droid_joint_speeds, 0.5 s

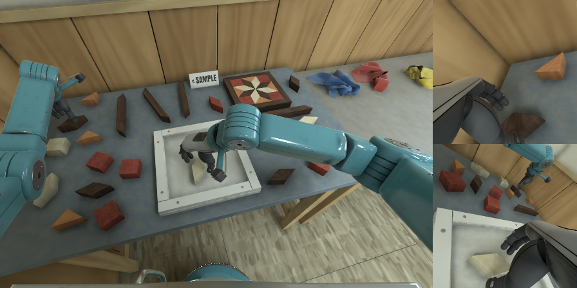R joints 65 20 -76 110 47 -68 27, 416 49 68, 0 0 -100, 53 85 0, 56, tips 15 11 124, 21 82 125, 4 82 125. L joints 59 26 -7 48 -8 -77 53, 622 531 52, 0 0 -100, -42 -91 0, 56, tips 15 -11 124, 21 -82 125, 4 -83 125. Torso joints 311. Base. Camera 141 0 519, 61 0 -80, 0 -100 0

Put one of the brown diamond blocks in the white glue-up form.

[-0.01, 0.63, 0.19, 0.27, 0.34, 0.13, -0.30, 0.42, 0.000, 0.000, 0.000, 0.000, 0.000, 0.000, 0.000, 0.000, 0.000, 0.00, 0.00, 0.00, 0.00, 0.00, 0.00, 0.00, 0.41, 0.000, 0.000, 0.000, 0.000, 0.000, 0.000, 0.000, 0.000, 0.000, 0.000, 0.000, 0.000, 0.000]
